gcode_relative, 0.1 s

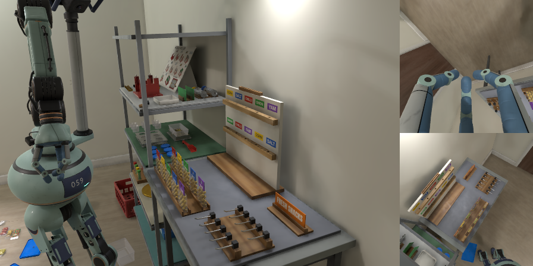R 361 -285 268, 26 -28 -92, 39 91 -17, 22, tips 0 -25 147, 20 11 146, 8 -5 130. Base. Camera 1070 -796 636, -43 85 -31, 90 44 -4

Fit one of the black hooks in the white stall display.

G91 G1 X0.2 Y-2.7 Z-3.3 A-1.6 B-3.0 C0.2 S21.5
